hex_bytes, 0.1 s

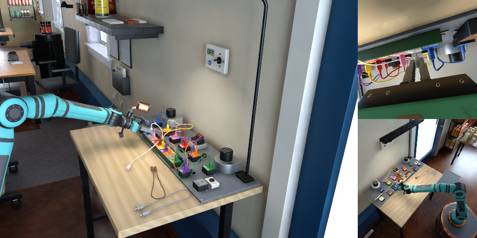R -148 730 1612, 82 47 33, -38 0 93, 12. Camera 802, 1 38 93, 100 -2 0

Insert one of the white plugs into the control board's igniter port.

8177FD80F800800800FFA
